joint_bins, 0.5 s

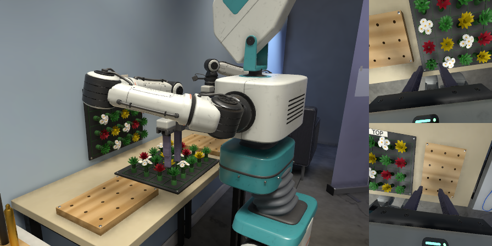R joints 94 61 -76 112 99 -105 47, 409 -283 170, 0 0 -100, 10 -99 0, 53. L joints 107 40 -99 131 101 -82 95, 311 126 103, 0 0 -100, 9 -100 0, 53. Torso joints 364. Base. Camera -281 837 489, 58 -77 -25, -80 -60 0

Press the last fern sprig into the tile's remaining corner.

128 128 128 128 128 128 128 105 151 170 150 116 164 91 82 105 128 128 128 128
